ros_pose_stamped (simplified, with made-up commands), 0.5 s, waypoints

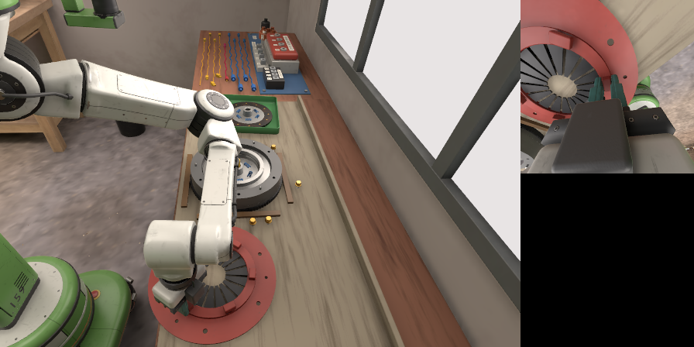R 614 -178 57, 0 0 -100, -53 -85 0, 17. Base. Camera 734 -451 696, 4 73 -68, 100 0 6
pose: {position: {x: 0.6140, y: -0.1779, z: 0.0568}, orientation: {x: 0.961, y: -0.275, z: 0.002, w: 0.001}}
gripper: {position: 0.0165}
base: {forward: 0.0000, left: 0.0000, turn_left: 0.000}

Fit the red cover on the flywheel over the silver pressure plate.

pose: {position: {x: 0.6145, y: -0.1774, z: 0.0675}, orientation: {x: 0.961, y: -0.275, z: 0.002, w: 0.001}}
gripper: {position: 0.0002}
base: {forward: -0.0001, left: 0.0001, turn_left: 0.000}
